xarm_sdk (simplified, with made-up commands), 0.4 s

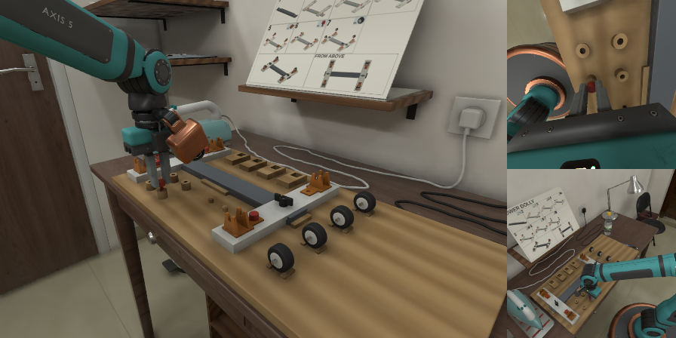R 325 302 822, 0 0 -100, 93 37 0, 16. Camera 315 -322 1084, 32 87 -38, 94 -35 -2
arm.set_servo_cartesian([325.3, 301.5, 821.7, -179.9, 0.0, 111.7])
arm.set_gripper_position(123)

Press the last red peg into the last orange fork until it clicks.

arm.set_servo_cartesian([359.1, 284.2, 877.3, -180.0, 0.0, 111.7])
arm.set_gripper_position(0)
